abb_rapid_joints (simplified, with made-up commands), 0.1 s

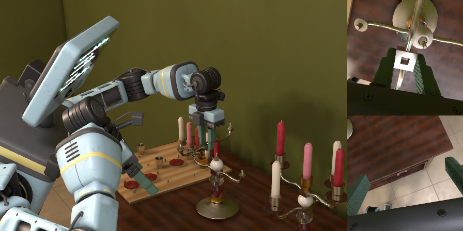R joints 123 46 -43 136 -87 110 -114, 401 -179 354, 54 20 -82, 34 -94 0, 110. L joints 132 41 -85 86 -83 102 87, 568 251 235, 0 1 -100, 65 -76 0, 27. Torso joints 351. Base. Camera 493 -1256 928, -2 93 -37, 100 0 -4
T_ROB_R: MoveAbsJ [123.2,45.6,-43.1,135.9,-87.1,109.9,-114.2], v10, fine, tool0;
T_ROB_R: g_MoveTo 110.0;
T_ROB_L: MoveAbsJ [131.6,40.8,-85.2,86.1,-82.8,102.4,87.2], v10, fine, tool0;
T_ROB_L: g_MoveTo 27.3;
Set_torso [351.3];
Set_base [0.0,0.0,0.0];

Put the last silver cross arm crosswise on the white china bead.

T_ROB_L: MoveAbsJ [131.6,40.4,-85.2,85.4,-82.9,102.5,86.8], v30, fine, tool0;
T_ROB_L: g_MoveTo 15.7;
Set_base [-0.1,-0.1,0.0];
